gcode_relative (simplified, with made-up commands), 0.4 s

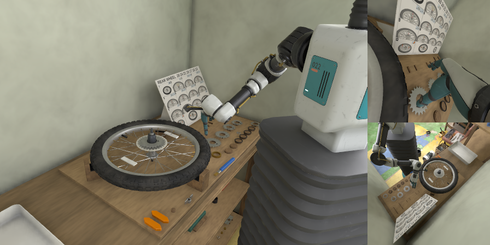R 155 -556 887, -13 -17 -98, -21 -96 20, 96, tips 15 -11 124, 24 104 125, 7 105 125, -10 40 66, -21 39 59. Base. Camera 561 524 1477, -24 -86 -45, -97 24 4

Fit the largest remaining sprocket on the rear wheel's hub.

G91 G1 X-32.7 Y28.3 Z-42.6 A8.1 B-6.3 C-5.8 S96.0
